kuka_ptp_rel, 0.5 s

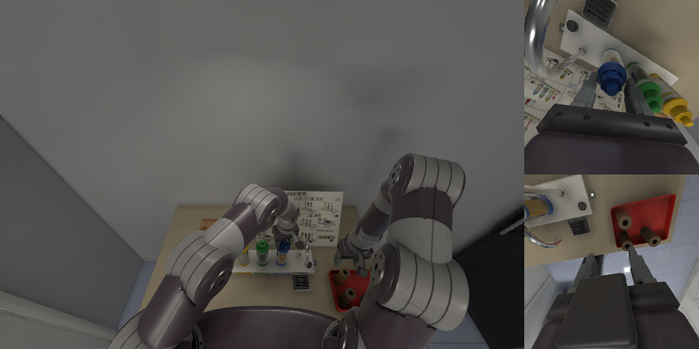R joints 23 27 31 115 -1 8 -22, 333 -303 273, 0 0 -100, 0 -100 0, 59. L joints -36 57 24 67 0 33 54, 437 -88 204, -1 0 -100, -31 95 1, 49. Torso joints 989. Base. Camera 25 -2 1018, 71 1 -70, 1 -100 0

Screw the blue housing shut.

L: PTP_REL {A1 -0.03, A2 -0.12, A3 0.19, A4 0.08, A5 -0.13, A6 -0.38, A7 32.88}
L: GRIP(8.8)
